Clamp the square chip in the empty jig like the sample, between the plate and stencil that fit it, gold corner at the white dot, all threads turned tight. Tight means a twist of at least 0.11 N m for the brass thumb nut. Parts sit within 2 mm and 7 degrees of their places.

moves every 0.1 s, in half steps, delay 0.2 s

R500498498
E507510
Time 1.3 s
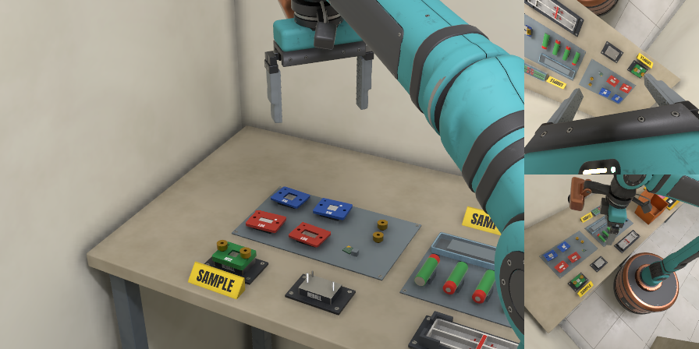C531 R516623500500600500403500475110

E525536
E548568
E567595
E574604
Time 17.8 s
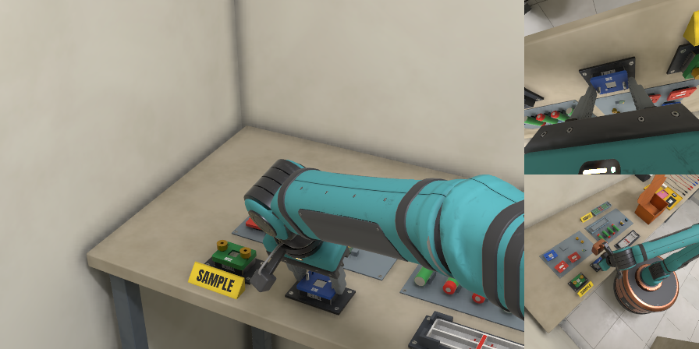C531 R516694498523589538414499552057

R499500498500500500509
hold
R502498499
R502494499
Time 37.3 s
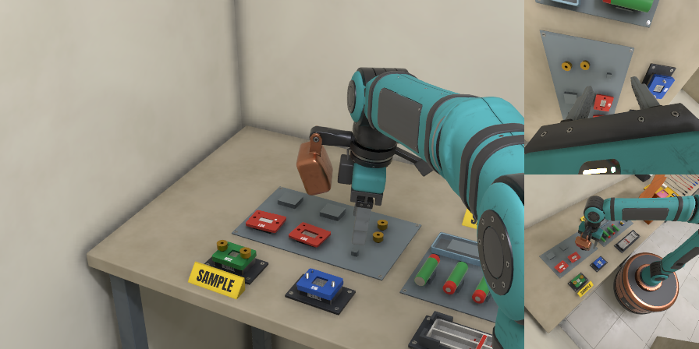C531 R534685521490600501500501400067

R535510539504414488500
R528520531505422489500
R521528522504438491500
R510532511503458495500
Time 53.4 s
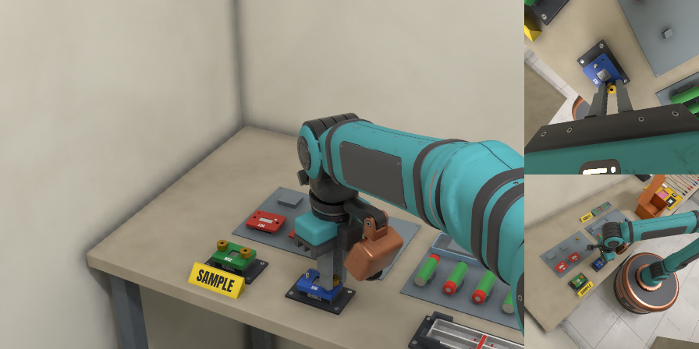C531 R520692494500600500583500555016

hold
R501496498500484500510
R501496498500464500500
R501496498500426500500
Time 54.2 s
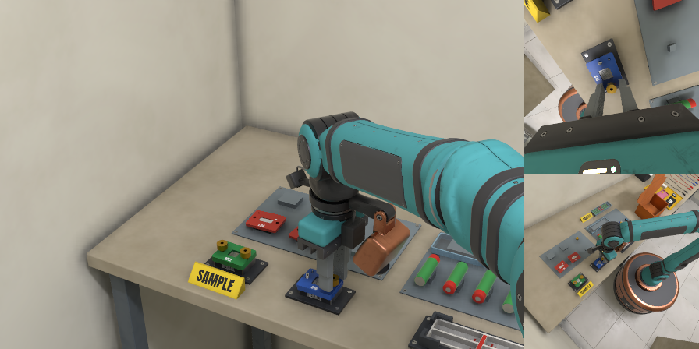C531 R520692494500600500540500591026

R502498498502364500500
R502498498502364500500
R500498498500364500500
R501498498500366500500
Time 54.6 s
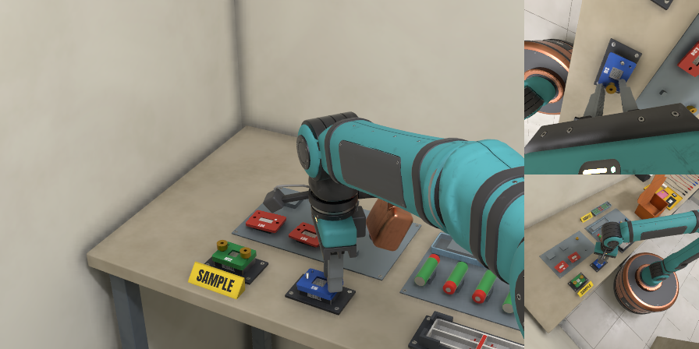C531 R520692494500600500470500595026

R501498498500366500500
R500498497501366501500
R501498497501366502500
R499498498500364500500
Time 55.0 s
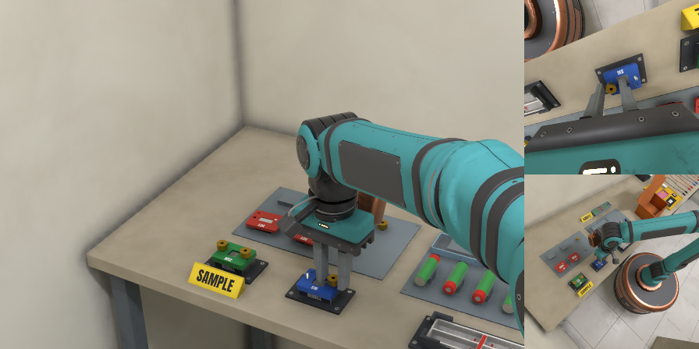C531 R520692494500600500406500533026

R500498500500364500500
R500498500500364500500
R501498498500366500500
R501498498500366500500
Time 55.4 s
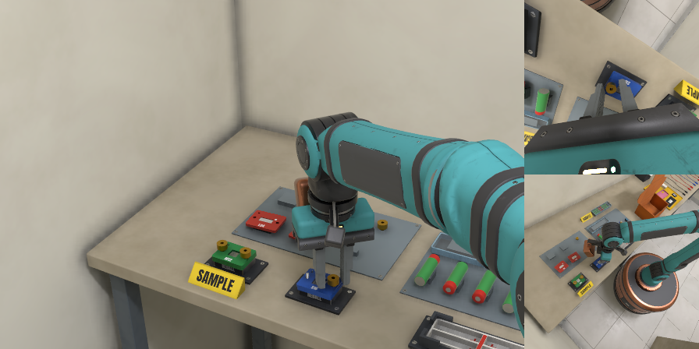C531 R519692494500600500412500453026

R501498498500366500500
R502498499501366502500
R502498499501364502500
R501496498500364500500
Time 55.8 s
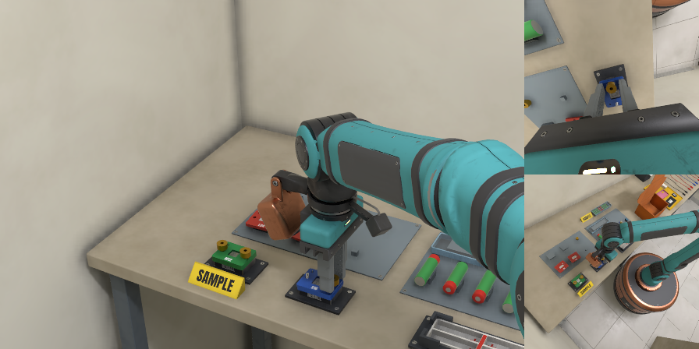C531 R520692494500600500465500406026

R500498498500364500500
R500498498500366500500
R501498498500366500500
R501498498500366500500
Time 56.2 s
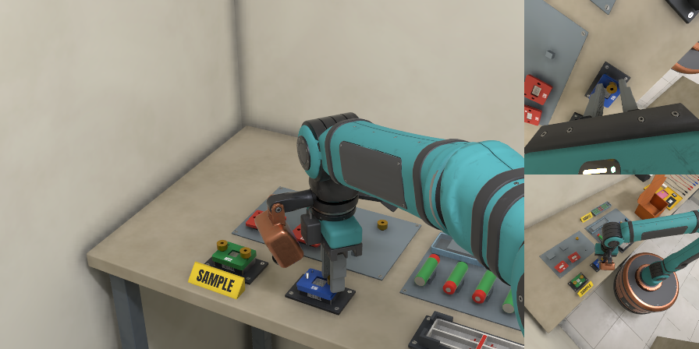C531 R520692494500600500554501416026

R500498500500368500500
R500498500500382500500
R499498498499404498500
R502498498500440498500
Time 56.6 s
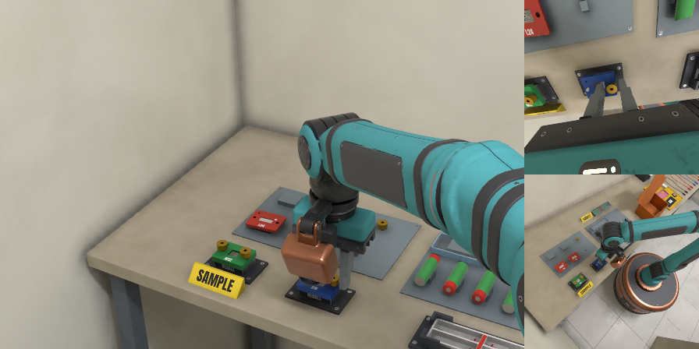C531 R520692494499600500598501480026

hold
hold
hold
hold
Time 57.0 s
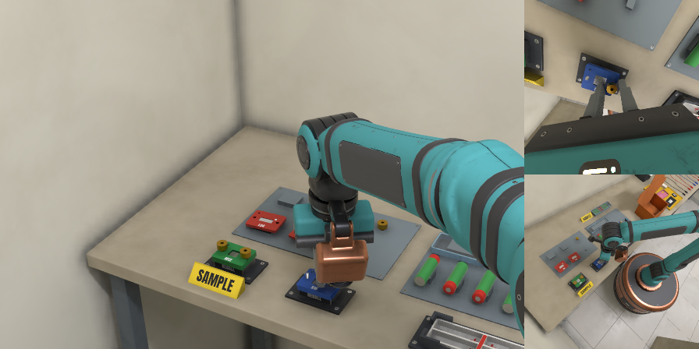C531 R520692494500600500600500506026

R500498498500516500482
R500498498500536500500
R500498498500572500500
R500498498500604500500
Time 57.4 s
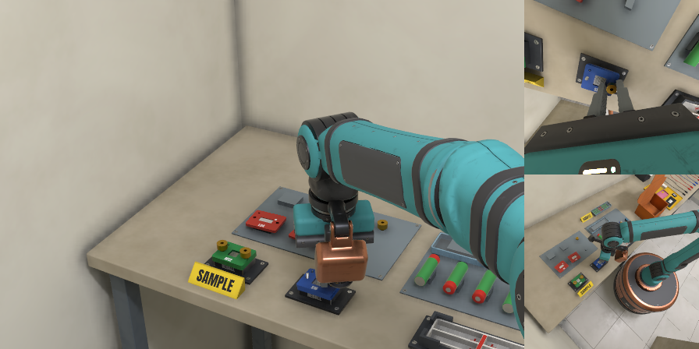C531 R520692494500600500600500493017

R500498498500626500500
R499496498500634500500
R499496498500636500500
R499496498500636500500
